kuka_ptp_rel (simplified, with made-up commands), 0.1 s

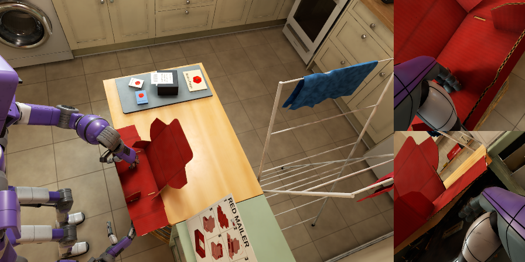R joints 10 14 18 86 109 -63 -22, 385 -194 759, 14 97 -17, 99 -14 3, 90, tips 15 -5 124, 21 99 125, 4 100 125, -12 101 122. L joints 63 19 -46 108 34 -103 33, 442 40 833, -35 13 -93, -87 32 37, 87, tips 16 11 124, 21 -89 126, 4 -95 124, -12 -93 122. Torso joints 416. Base. Camera 486 -489 1986, 26 45 -86, 94 -33 11

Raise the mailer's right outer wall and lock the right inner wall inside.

R: PTP_REL {A1 -0.50, A2 0.72, A3 0.03, A4 2.95, A5 -0.48, A6 0.77, A7 2.85}
R: GRIP(89.1)
L: GRIP(87.9)
